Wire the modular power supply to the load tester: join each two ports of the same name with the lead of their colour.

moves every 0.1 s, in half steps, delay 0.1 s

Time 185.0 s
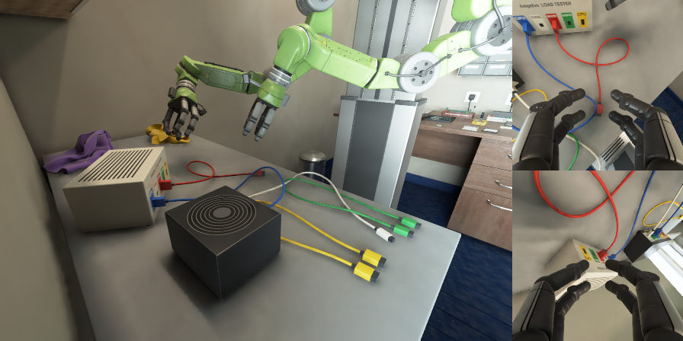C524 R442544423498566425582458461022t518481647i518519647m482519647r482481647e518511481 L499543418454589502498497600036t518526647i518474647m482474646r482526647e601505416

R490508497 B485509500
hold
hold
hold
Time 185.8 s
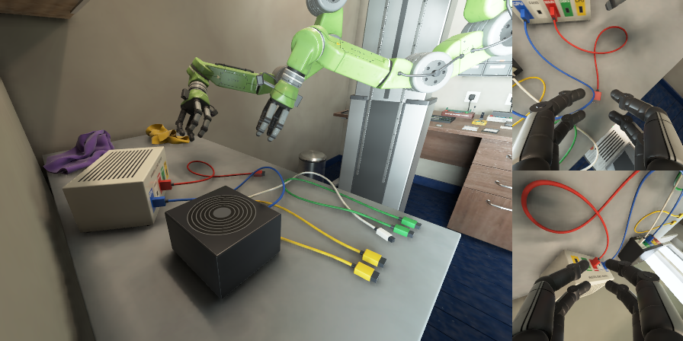C524 R449545424498566425581457461022t518481647i518519647m482519647r482481647e527511483 L505544419454589502498496600036t518526647i518474647m482474646r482526647e610505418

hold
hold
hold
L502508500499502494500t500499500i500502500m500501500r500499500
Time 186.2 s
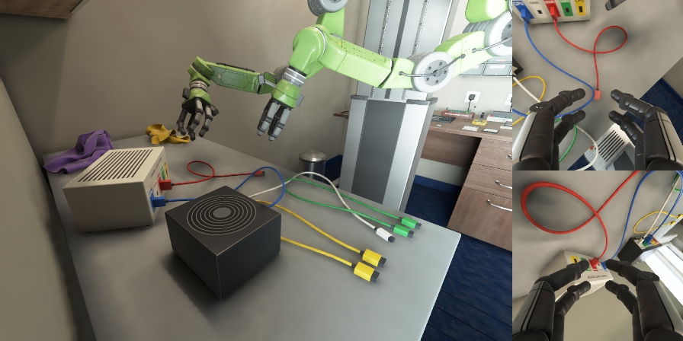C524 R450545424498566425581457461022t518481647i518519647m482519647r482481647e527511483 L506544420454589502498496600036t518526647i518474647m482474646r482526647e610505418

L502516502496504484500i500501500r500499500
L500528500495506474500r500499500
L496538500497506468500r500501500
L494548499496508460500r500501500
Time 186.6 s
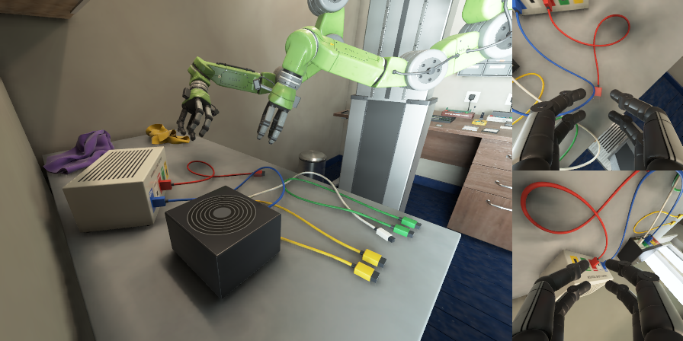C524 R450545424498566425581457461022t518481647i518519647m482519647r482481647e527511483 L505548420464593501500499600034t518525647i518475647m482474646r482525647e604504418

L494550501495510456500
L496546500496508460500
L498540500496508466500
L500532500499506472500
